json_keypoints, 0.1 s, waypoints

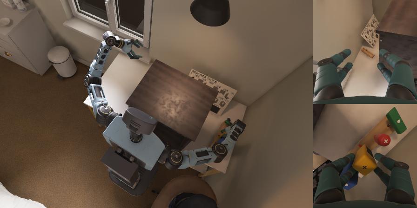R 543 -509 955, 2 -1 -100, 71 -70 2, 42, tips 18 -29 131, 19 29 130, -19 29 130, -19 -28 130. L 547 309 1351, 51 -61 -61, -85 -48 -23, 62, tips 19 39 131, 19 -39 131, -19 -39 131, -19 39 131. Base. Camera -170 -164 2448, 38 15 -91, 53 -85 8
{"right": {"points": [541.1, -508.4, 1075.3, 521.5, -487.7, 954.7, 565.3, -531.2, 955.9], "thumb": [18.4, -28.9, 130.5], "index": [18.6, 29.0, 130.4], "middle": [-18.6, 29.0, 130.5], "ring": [-18.6, -28.4, 130.4]}, "left": {"points": [486.2, 382.4, 1423.9, 512.7, 289.9, 1341.4, 582.1, 328.9, 1360.5], "thumb": [18.9, 39.1, 131.0], "index": [18.6, -38.9, 131.4], "middle": [-18.6, -38.7, 131.1], "ring": [-18.6, 38.9, 130.9]}, "base": [0.0, 0.0, 0.000]}

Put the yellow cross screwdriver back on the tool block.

{"right": {"points": [539.9, -508.4, 1079.4, 521.3, -488.5, 958.7, 563.9, -530.7, 960.1], "thumb": [18.6, -28.9, 130.5], "index": [18.6, 27.7, 131.4], "middle": [-18.6, 28.9, 130.6], "ring": [-18.6, -28.0, 130.5]}, "left": {"points": [486.0, 381.5, 1424.9, 512.7, 289.6, 1341.8, 582.0, 328.7, 1361.1], "thumb": [18.9, 39.7, 130.9], "middle": [-18.6, -39.1, 130.2], "ring": [-18.6, 38.7, 130.9]}, "base": [0.4, -0.2, 0.000]}
